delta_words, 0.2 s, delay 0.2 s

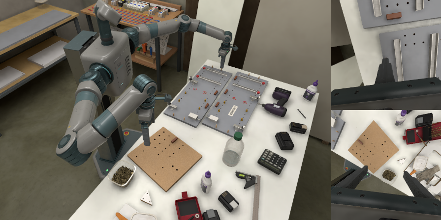R -85 806 664, 0 100 0, -12 0 -99, 122. L 438 1114 1587, 1 100 0, -52 0 -85, 0. Base. Camera 1971, -1 71 70, 100 2 0

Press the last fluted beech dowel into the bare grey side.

R down 1 near 1 tipaway 0 L left 3 down 31 away 1 tipaway 0 open 1 B500500500
